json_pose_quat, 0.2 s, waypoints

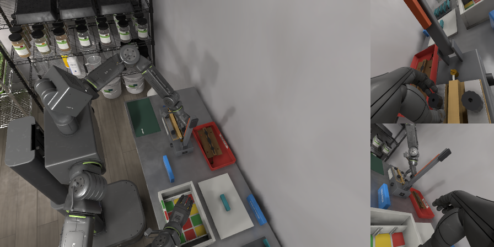R 365 -340 1041, 31 33 -89, 61 65 45, 81, tips 13 -11 103, 18 89 104, 3 89 105, -11 90 102, -24 88 86. L 548 89 934, 0 0 -100, -57 82 0, 32, tips 13 -17 104, 20 -61 105, 5 -61 105, -9 -33 56, -18 -33 50. Base. Camera 233 -575 1978, 26 54 -80, 93 -35 7
{"right": {"position": [0.365, -0.340, 1.041], "rotation": [0.084, 0.356, 0.906, 0.215], "gripper": 0.081, "thumb": [0.013, -0.011, 0.103], "index": [0.018, 0.089, 0.104], "middle": [0.003, 0.089, 0.105], "ring": [-0.011, 0.090, 0.102], "little": [-0.024, 0.088, 0.086]}, "left": {"position": [0.548, 0.089, 0.934], "rotation": [0.001, -0.297, 0.955, 0.002], "gripper": 0.032, "thumb": [0.013, -0.017, 0.104], "index": [0.020, -0.061, 0.105], "middle": [0.005, -0.061, 0.105], "ring": [-0.009, -0.033, 0.056], "little": [-0.018, -0.033, 0.050]}, "base": [0.000, 0.000, 0.000]}

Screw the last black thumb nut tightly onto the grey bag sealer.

{"right": {"thumb": [0.013, -0.010, 0.104], "little": [-0.023, 0.088, 0.086]}, "left": {"position": [0.548, 0.090, 0.934], "rotation": [0.002, -0.347, 0.938, 0.003], "middle": [0.005, -0.062, 0.105]}}
